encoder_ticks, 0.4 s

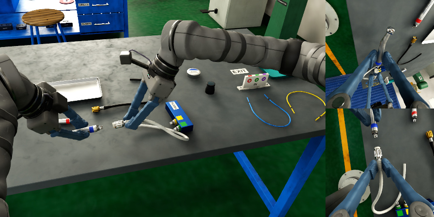R joints 64 41 -61 107 98 -92 34, 578 -107 103, 30 37 -88, 79 -62 0, 10. L joints 75 17 -68 61 -112 93 -121, 655 -5 101, -3 -55 -84, 75 -57 34, 13. Camera 206 290 588, 44 -64 -63, -80 -60 4
2778,2514,1350,3264,3164,997,2440,10,2903,2240,1275,2740,769,3111,667,13

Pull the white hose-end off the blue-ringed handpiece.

2775,2489,1331,3225,3125,996,2484,0,2918,2192,1241,2644,768,3142,637,0
